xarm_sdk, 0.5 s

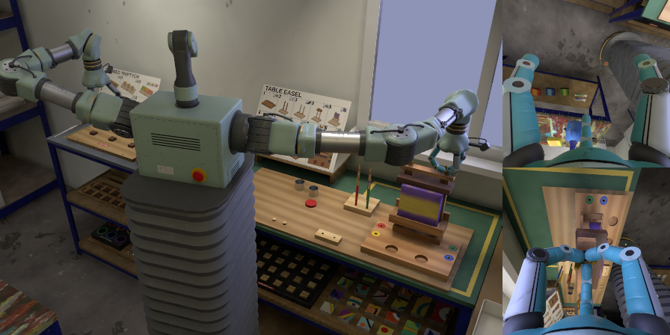R 326 -738 314, 0 0 -100, -75 66 0, 9, tips 0 -12 132, 9 2 132, -14 9 132. L 243 458 441, 0 0 -100, 48 -88 0, 142, tips 0 82 147, 71 -41 147, -71 -41 147. Base. Camera -1136 -600 1131, 81 29 -50, 32 -95 -3
right.set_servo_cartesian([325.9, -737.5, 314.4, -179.7, -0.1, -131.6])
right.set_gripper_position(53)
right.move_thumb(0.0, -11.6, 131.9)
right.move_index(9.4, 1.6, 132.3)
right.move_middle(-13.7, 8.6, 132.0)
left.set_servo_cartesian([242.9, 458.4, 441.3, 179.9, 0.1, 28.5])
left.set_gripper_position(850)
left.move_thumb(0.0, 82.0, 146.6)
left.move_index(71.1, -41.0, 146.5)
left.move_middle(-71.1, -41.0, 146.6)
base.move(0.0, 0.0, 0.0)

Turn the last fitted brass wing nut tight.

right.set_servo_cartesian([324.4, -735.9, 314.7, -179.8, 0.4, -202.3])
right.set_gripper_position(0)
right.move_thumb(0.0, -5.1, 127.1)
right.move_index(-2.6, -0.4, 124.3)
right.move_middle(-3.0, 2.2, 125.3)
left.set_servo_cartesian([243.1, 458.3, 441.3, 179.8, 0.1, 28.5])
